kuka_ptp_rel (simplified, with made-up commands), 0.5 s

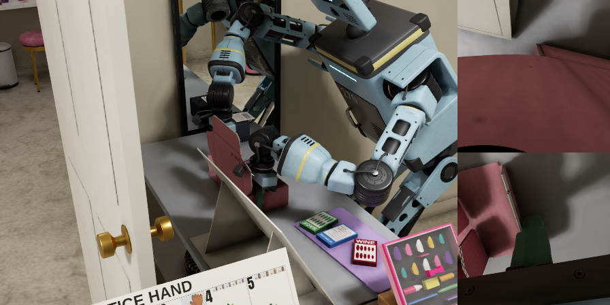R joints 145 10 -138 88 122 -52 49, 549 -97 52, 0 0 -100, 12 -99 0, 0. L joints 83 35 -55 100 54 -101 57, 549 209 19, 14 2 -99, 12 -99 -1, 9. Torso joints 351. Base. Camera 1030 1489 875, -27 -85 -44, -95 32 -3

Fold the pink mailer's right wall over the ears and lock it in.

R: PTP_REL {A1 0.73, A2 0.01, A3 0.50, A4 0.32, A5 0.23, A6 -0.66, A7 0.34}
R: GRIP(15.4)
L: GRIP(4.4)
